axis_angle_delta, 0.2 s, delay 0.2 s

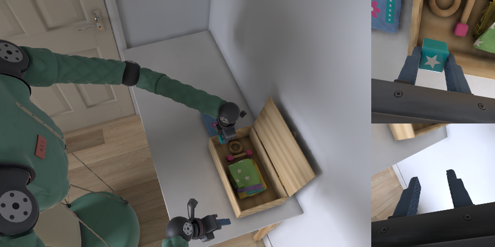R 642 -345 1027, 77 1 -64, 64 0 77, 40. L 803 36 929, 0 0 -100, 0 -100 0, 35. Base. Camera 451 -537 2155, 14 49 -86, 96 -29 -1

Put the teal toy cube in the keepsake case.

right position: 0.0 0.0 0.0
left position: -0.2 -1.0 -3.4; rotation: -0.66 -0.68 -0.31 0.1; gripper: 3.0
base: 0.0 0.0 0.0
